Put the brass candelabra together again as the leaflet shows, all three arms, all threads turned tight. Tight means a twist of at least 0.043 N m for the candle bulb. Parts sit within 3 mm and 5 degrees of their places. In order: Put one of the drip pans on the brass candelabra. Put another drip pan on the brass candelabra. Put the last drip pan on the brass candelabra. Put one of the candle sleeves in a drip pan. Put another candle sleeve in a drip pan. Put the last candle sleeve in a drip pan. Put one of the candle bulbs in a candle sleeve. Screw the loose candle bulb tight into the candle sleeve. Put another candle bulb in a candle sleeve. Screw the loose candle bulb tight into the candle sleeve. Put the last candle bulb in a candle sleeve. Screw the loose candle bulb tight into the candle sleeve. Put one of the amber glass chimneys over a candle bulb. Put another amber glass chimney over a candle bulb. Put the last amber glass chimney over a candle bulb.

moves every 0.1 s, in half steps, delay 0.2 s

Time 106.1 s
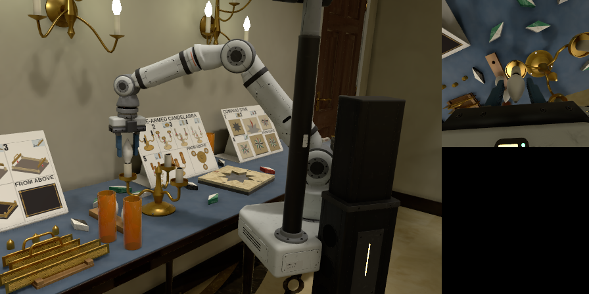C513 R426589568500600500578500562044e514503553

R500500500500476500500
hold
R500500500500500500486
hold
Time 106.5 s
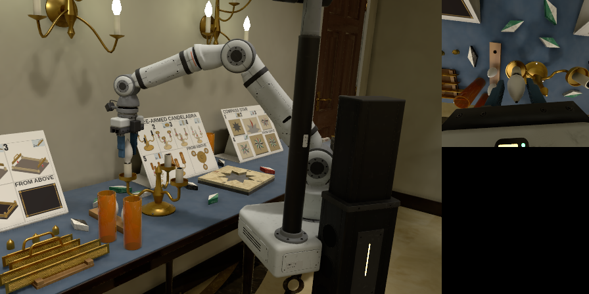C513 R426589568500600500549500587044e514503553

hold
hold
hold
hold
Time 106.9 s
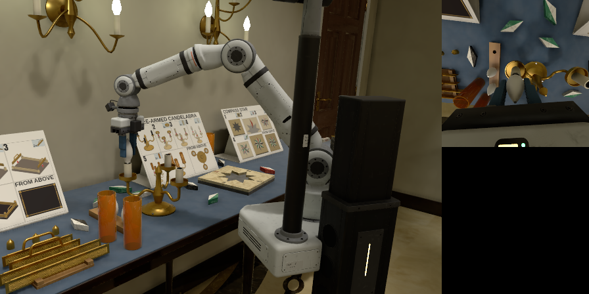C513 R427589568500600500549500587034e514503553

R499500497500500500496
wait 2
R499500497500544500500
R499500497498590499500
R499500497498610499500
R499500497499610502500
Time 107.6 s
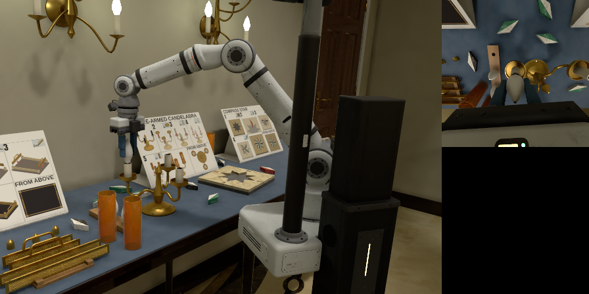C513 R427589568500600500566500575033e514503553

R499500497499610502500
R501500498497610501500
R501500498497610501500
R501500498497608501500
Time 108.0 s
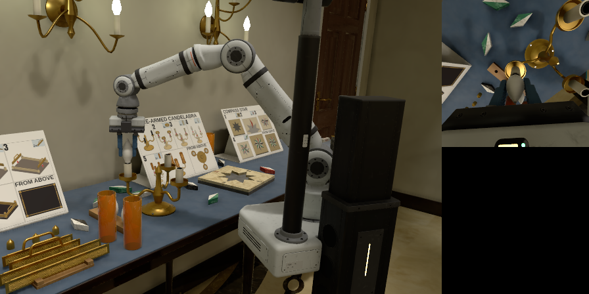C513 R426589568500600501600500504033e514503552

R503500499500608500500
R503500499500610500500
R503500499498610499500
R503500499497610501500
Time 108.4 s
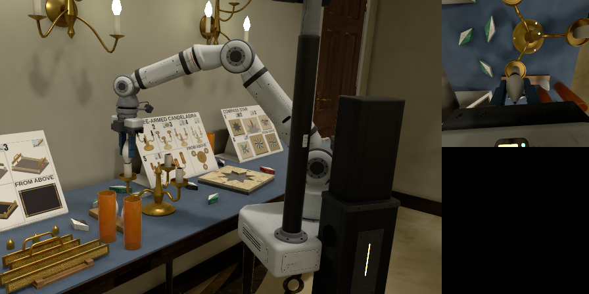C513 R426589568500600500579500439033e514503553

R503500497498610499500
R503500497498610499500
R503500497498608499500
R504500495498608499500
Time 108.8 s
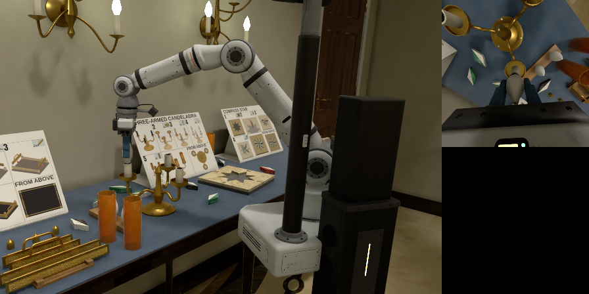C513 R426590568500600501501501400033e514503553

R504500495497610501500
R504500495497610501500
R502500494496608501500
R503500492496608501500
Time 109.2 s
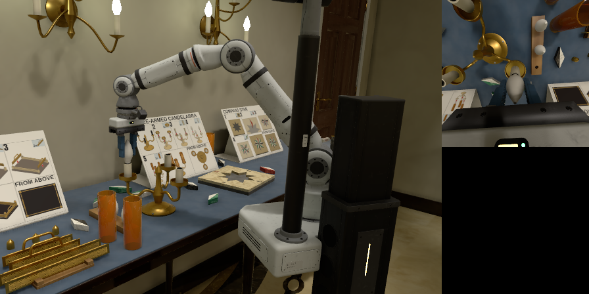C513 R426590569500600501429501430033e514503552

R503500492497610501500
R503500492497610501500
R500500494497610503500
R500500494497610503500
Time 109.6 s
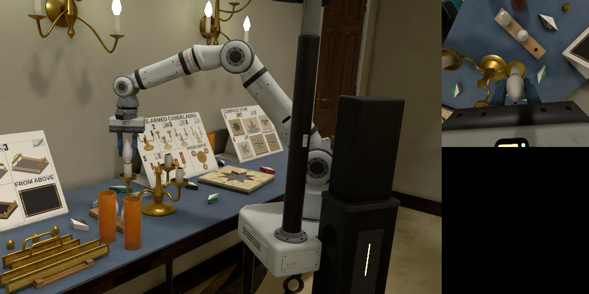C513 R426590569501600501400501503033e514503553

R500500494499608502500
R500500494499608502500
R500500494499610502500
R497500495499602502511
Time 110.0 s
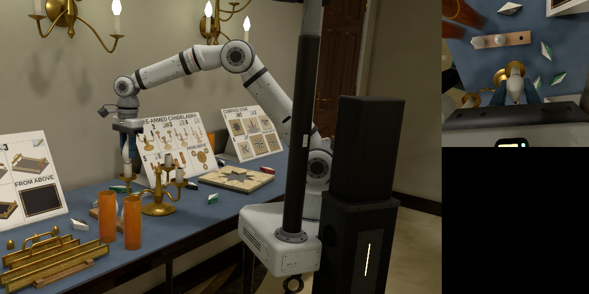C513 R427590569501600500432500573033e514503553

R497500495499564502500
R497500495499524502500
R501500498500504500500
R502500501500492500500
